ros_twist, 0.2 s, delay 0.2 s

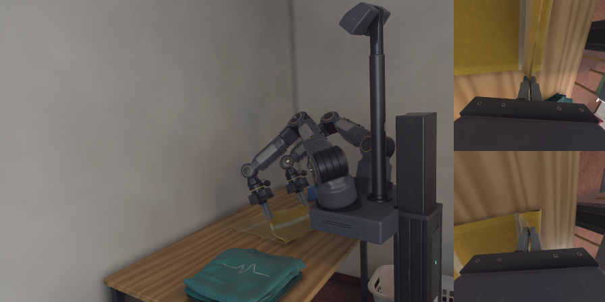R 390 -127 857, -44 1 -90, -90 1 44, 4. L 407 133 866, -44 0 -90, -90 0 44, 3. Base. Camera -572 1305 1404, 71 -69 -15, -70 -71 -8

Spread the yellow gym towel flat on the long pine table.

right_twist: {linear: {x: 0.058, y: 0.000, z: -0.055}, angular: {x: 0.01, y: 0.44, z: 0.00}}
right_gripper: {position: 0.000}
left_twist: {linear: {x: 0.063, y: 0.000, z: -0.067}, angular: {x: 0.00, y: 0.41, z: -0.01}}
left_gripper: {position: 0.001}
cmd_vel: {linear: {x: 0.000, y: 0.000}, angular: {z: 0.00}}
